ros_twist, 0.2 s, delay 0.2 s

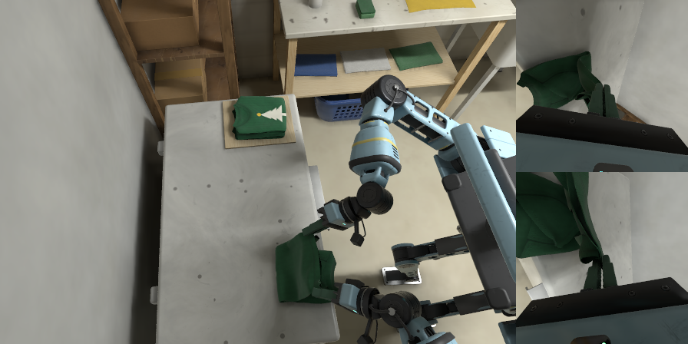R 602 -80 994, 76 12 -63, 63 8 77, 5. L 604 85 996, 72 -33 -61, 59 -18 79, 2. Base. Camera 748 228 1940, -2 -48 -88, -100 9 -3

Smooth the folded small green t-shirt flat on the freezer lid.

right_twist: {linear: {x: 0.062, y: -0.004, z: 0.042}, angular: {x: 0.01, y: 0.16, z: -0.04}}
right_gripper: {position: 0.007}
left_twist: {linear: {x: 0.071, y: -0.006, z: 0.038}, angular: {x: 0.02, y: 0.18, z: -0.04}}
left_gripper: {position: 0.000}
cmd_vel: {linear: {x: 0.000, y: 0.000}, angular: {z: 0.00}}
